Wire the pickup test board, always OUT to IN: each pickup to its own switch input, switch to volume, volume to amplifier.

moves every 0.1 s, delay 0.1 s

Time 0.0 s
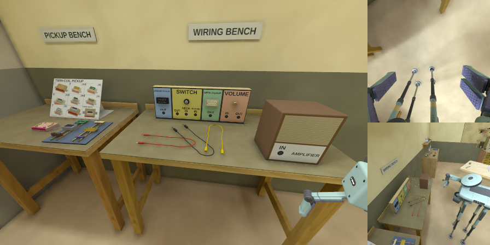C527 R578575281500600502580502440120e579549196 E529527

hold
R500497500
R500491500e500491500
R500483500e500483500
R500477500e500478500
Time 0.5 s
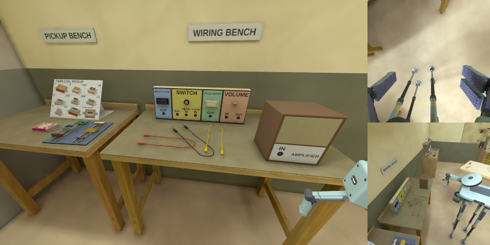C527 R578575281500600502580502440120e579549196 E529527

R500474500e500477501
R500476500e500477501
R500479500e500478500
R500479500e500478500
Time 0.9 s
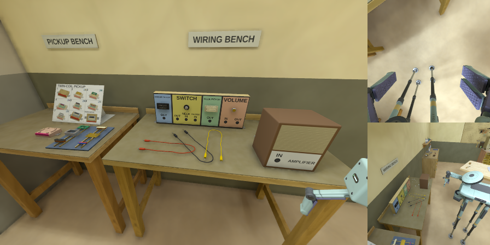C527 R578574281500600502580502440120e579548196 E529527

R500481500e500479499
R500488500e500485499
hold
hold
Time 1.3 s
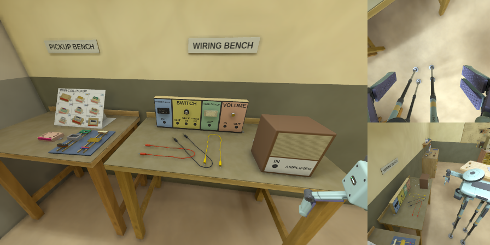C527 R578575281500600502580502440120e579549196 E529527

R500500500
hold
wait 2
R498501502501499501500
R493502506502499503500
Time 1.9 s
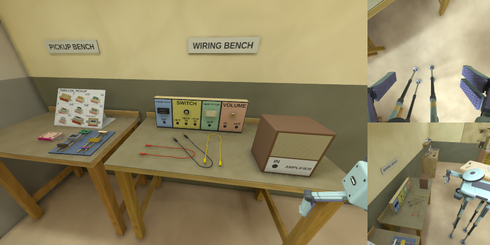C527 R578575281500600502580502440120e579549196 E529527

R488504510504498506500e502502501
R482505514505497508500e502501501
R476505518507496511500e503502503
R470504522508496514500e505505504
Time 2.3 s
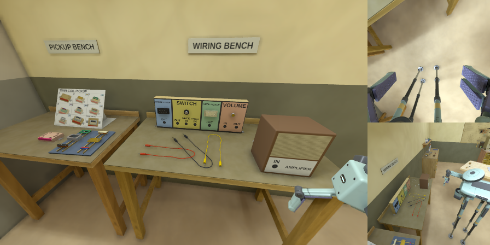C527 R573577285492599507581511443120e580550197 E529527

R464502525510496516500e505506504
R458499527511496519500e506507504
R453495528512496523500e507509505
R450490529512498526500e508510506
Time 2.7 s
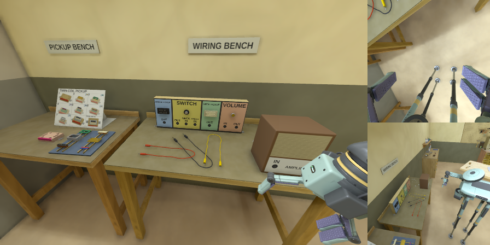C527 R558578295469593519579537451120e582552199 E529527

R447483530512500529500e508511506
R448476529512502531500e508512507
R450468530511503534500e509513508
R457461530509506535500e509513509
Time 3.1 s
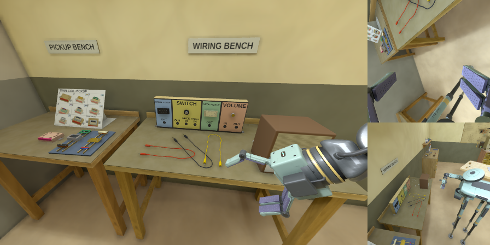C527 R536571307435569532558572461120e585556202 E529527

R462455530507508537500e509513509
R471451530506510537500e508512509
R482449532504512537500e508511510
R493451536500515537500e508510511
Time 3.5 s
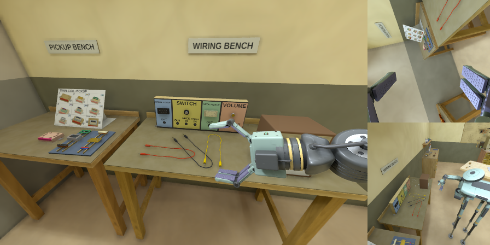C527 R520553320415526546510594466120e589560206 E529527

R503459538496517536500e507507511
R513472540491519534500e506507511
R520488541486521532500e506508511
R524505542481521529500e507509512
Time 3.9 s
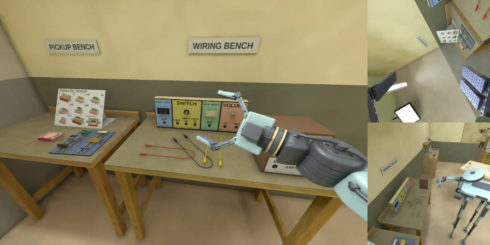C527 R520536336425487565456583465120e592562211 E529527

R524524539476521526500e506507513
R520537531475520518500
R514541520477520503500e502498508
R510533508484519485500e498488503
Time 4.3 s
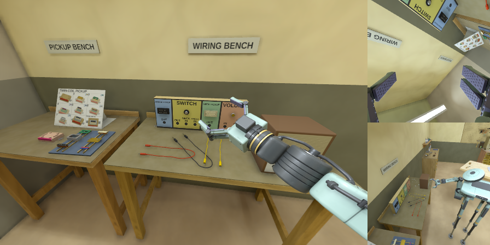C527 R530546353456493589419547464120e594564217 E529527

R513529498486517476500e494482498
R523533493483516479500e494486495
R530541490478516488500e497493496
R528543490476515496500e498493504
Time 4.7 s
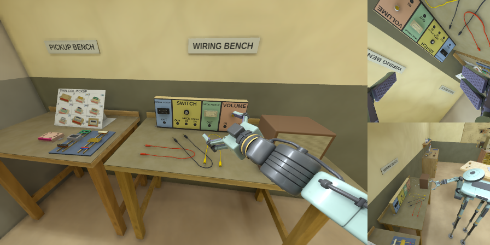C527 R536558353478520596426561471120e593560216 E529527

R519537492475515501500e501488515
R510528494476514504500e502485525
R504523493478513504500e501484528
R501520490479511503500e499484528
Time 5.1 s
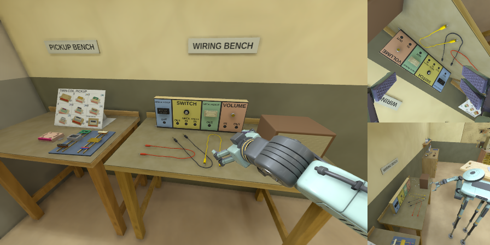C527 R544575348499556583419549467120e593555224 E529527

R499516488480510501500e499484526
R498511487483509500500e498486524
R498509486485508500500e497488521
R498507486486507499500e497489518
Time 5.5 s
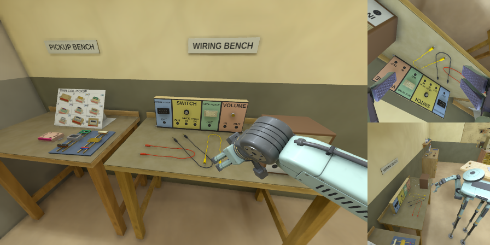C527 R544581344508574567414539467120e593551232 E529527

R498505486488506499500e497491516
R498503488490505499500e498493513
R499502490492504499500e498494510
R499501493494503499500e498495508
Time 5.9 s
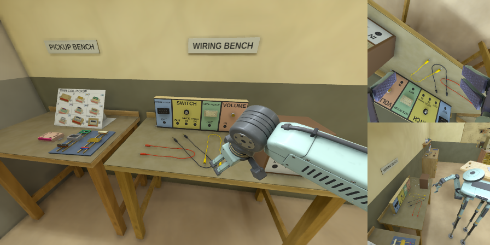C527 R543583337514585550411534468120e592547239 E529527

R499500496e499498504
R499500498498501500500
hold
hold
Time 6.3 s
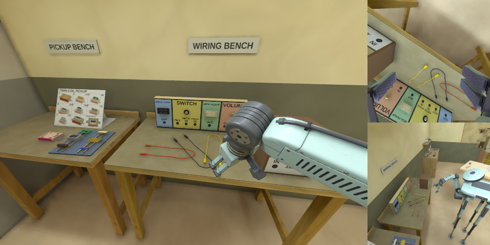C527 R543583336516587546411533469120e591546240 E529527

hold
B501501501
B505506502
B510512504
B515519507
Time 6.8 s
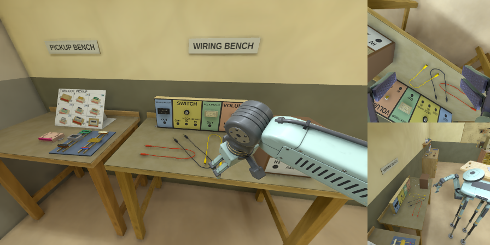C527 R543583336516587546411533469120e591546241 E529527

B520525510
B524530512
B528534513
B531538515
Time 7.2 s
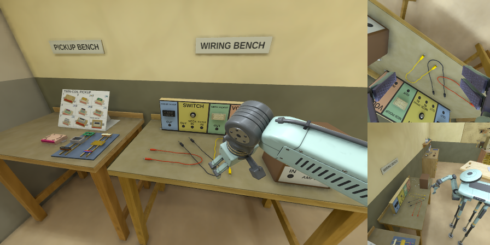C527 R543583336516587546411533469120e591546240 E529527

B533541516
B534543516
B534543516
B533541516
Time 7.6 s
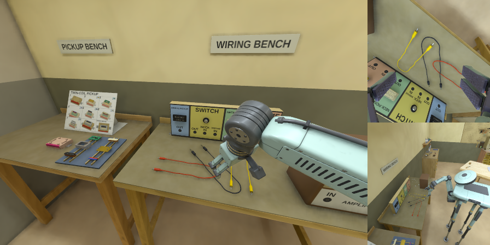C527 R543583336516587546411533469120e590546244 E529527

B531540516
B529537515
B527533513
B523528511
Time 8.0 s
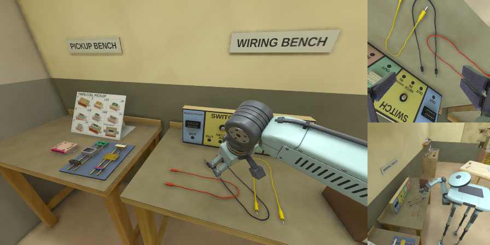C527 R543583336516587546411533469120e591545240 E529527

B519523509
B515518507
B510513505
hold
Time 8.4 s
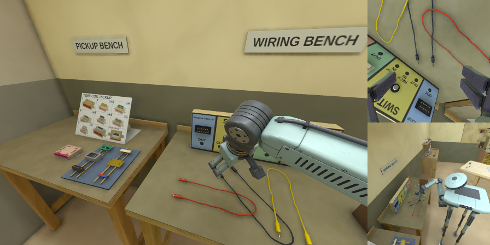C527 R543583336516587546411533469120e591545240 E529527

hold
hold
hold
hold
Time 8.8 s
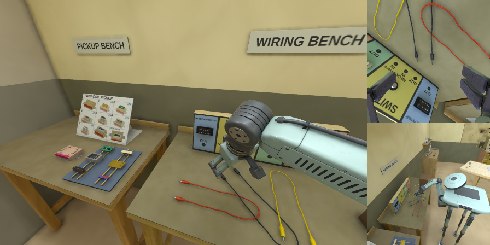C527 R543583336516587546411533469120e591546241 E529527

hold
hold
E495503
E474515
E443533
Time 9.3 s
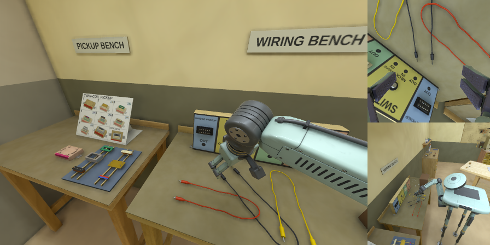C527 R542583336516587546411533468120e591546241 E528527

E413550
E399558
E406554
E434538
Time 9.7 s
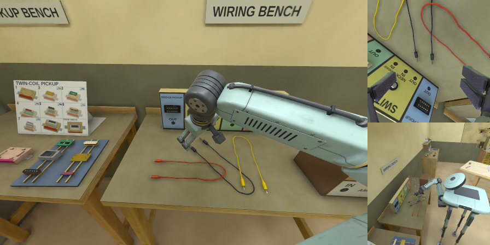C539 R502579345499587549428533439120e581541273 E508539

hold
hold
hold
hold
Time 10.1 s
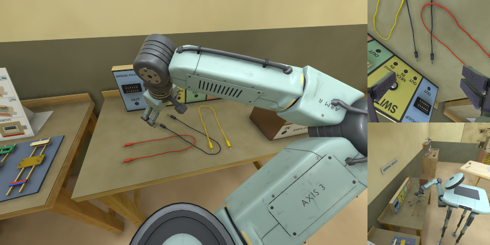C545 R482577344491587548439533428120e572539286 E498545

hold
hold
R501503505500500500460e500506505
R503506511500500500460e500513511
R505512521499500499460e500520517
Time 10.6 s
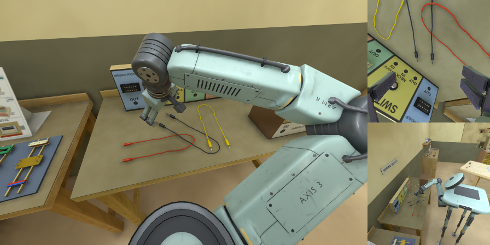C545 R482577346491587548439533428118e572541289 E498545

R507517530498500499460
R509521538498500498460
R511524543497500498460
R511525543490500500460
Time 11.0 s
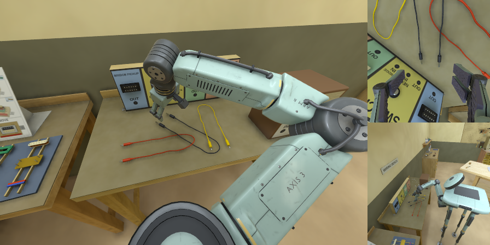C545 R485583357492589545440532427090e571547294 E498545

R510524540482500501460e484512527
R508520532478499501460
R506515523479499501466
R504510514484499501500
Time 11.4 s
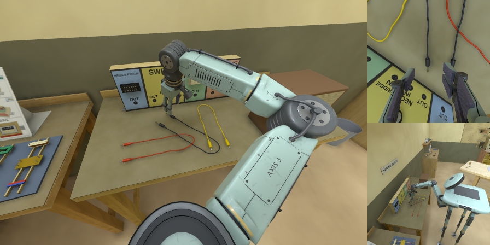C545 R489594375491598520441511420048e562554309 E498545

R502505508491500501500
R501502504496500500500
R500500501
hold
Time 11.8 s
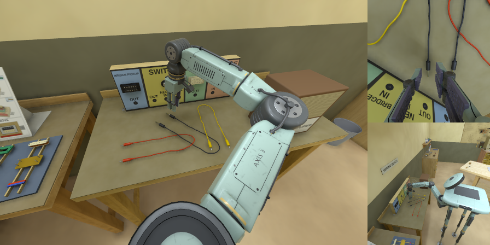C545 R490597378490599507441500419028e559556312 E498545

hold
R500503501
R499508501
R498516501e502505500
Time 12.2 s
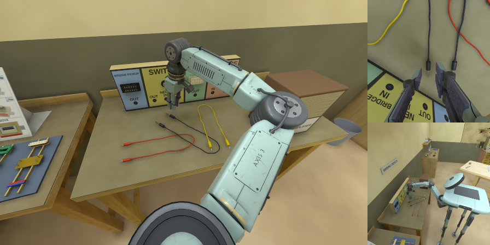C545 R490597378490599507441500419028e559556312 E498545

R498522501e502508501
R499525502500501500500e502510501
R499524502
R499517501
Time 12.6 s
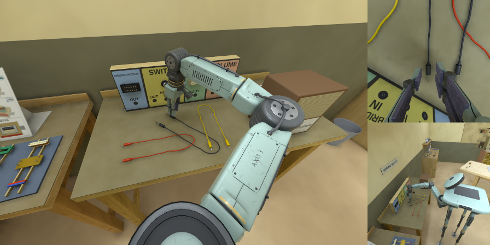C545 R489605379490599507440500420028e560559313 E498545

R499511501
hold
R499501500
hold
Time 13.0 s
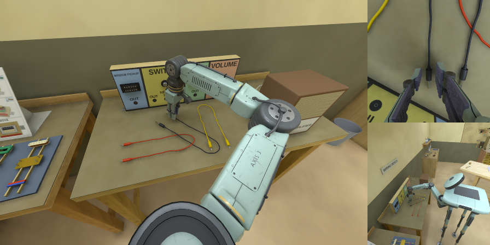C545 R489611379490599507440500420028e560562313 E498545

R500500500
hold
R500504500
R499507500
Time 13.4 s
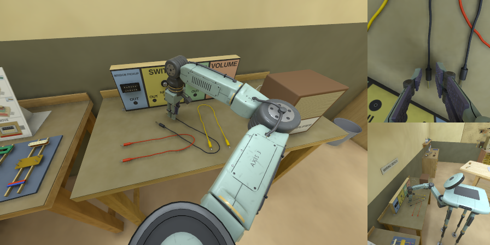C545 R489611379490599507440500420028e560562313 E498545

R499510501
R499511501
R499509501
R499506500
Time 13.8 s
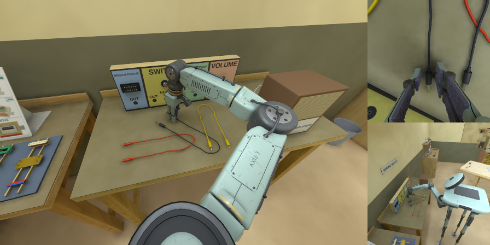C545 R488615379490599507440500420028e560564314 E498545

hold
hold
R500504501500500500472
hold
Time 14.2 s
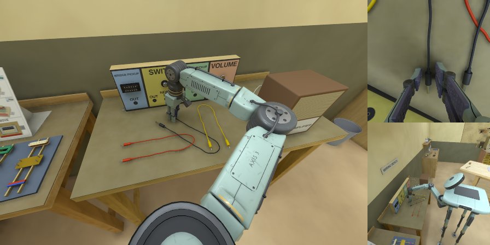C545 R488615379490599507440500420028e560564314 E498545

hold
hold
hold
hold
